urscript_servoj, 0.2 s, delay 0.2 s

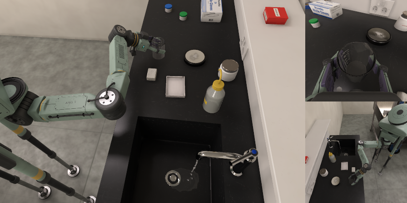R joints 46 96 -85 105 -137 79 -101, 907 5 58, 79 -22 -57, -27 -96 0, 68. Torso joints 619. Camera 389 -674 796, 31 47 -82, 80 -60 -5
servoj([0.8020, 1.6698, -1.4911, 1.8316, -2.3921, 1.3851, -1.7650])
rq_move(110)
set_torso([0.619])

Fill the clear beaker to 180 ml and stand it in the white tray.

servoj([0.8171, 1.6980, -1.4611, 1.8375, -2.3554, 1.4065, -1.7746])
rq_move(126)
